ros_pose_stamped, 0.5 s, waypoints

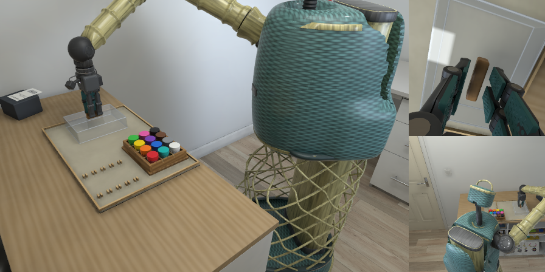R 799 -86 89, 0 0 -100, 55 -84 0, 30. Base. Camera 494 992 623, -10 -84 -53, -99 11 2
pose: {position: {x: 0.7991, y: -0.0860, z: 0.0890}, orientation: {x: 0.958, y: 0.286, z: 0.001, w: 0.001}}
gripper: {position: 0.0302}
base: {forward: 0.0000, left: 0.0000, turn_left: 0.000}

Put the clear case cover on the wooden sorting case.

pose: {position: {x: 0.7991, y: -0.0860, z: 0.0850}, orientation: {x: 0.956, y: 0.293, z: 0.002, w: 0.001}}
gripper: {position: 0.0082}
base: {forward: 0.0000, left: 0.0000, turn_left: 0.001}
